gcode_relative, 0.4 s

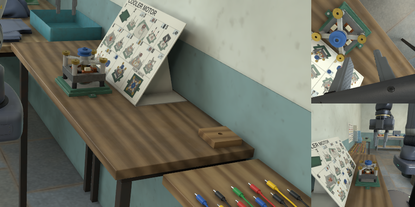R 386 291 1072, 0 0 -100, -91 41 0, 38. Camera -128 -1303 1442, 45 81 -37, 89 -44 10

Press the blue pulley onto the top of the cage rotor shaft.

M2
